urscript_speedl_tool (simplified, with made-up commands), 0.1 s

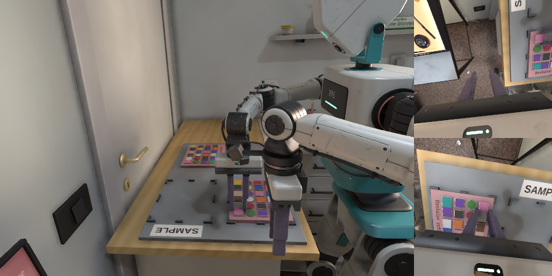R 72 470 680, 0 100 0, -100 0 10, 27. L 127 393 440, 0 100 0, 9 0 100, 37. Base. Camera 509, -2 34 94, 100 5 0

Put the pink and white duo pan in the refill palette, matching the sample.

right: speedl(in_tool([0.000, 0.000, 0.000, 0.00, 0.00, 0.00]), a=5)
right: rq_move(181)
left: speedl(in_tool([0.000, 0.000, 0.000, 0.00, 0.00, 0.00]), a=5)
left: rq_move(181)
set_base([0.000, 0.000, 0.00])
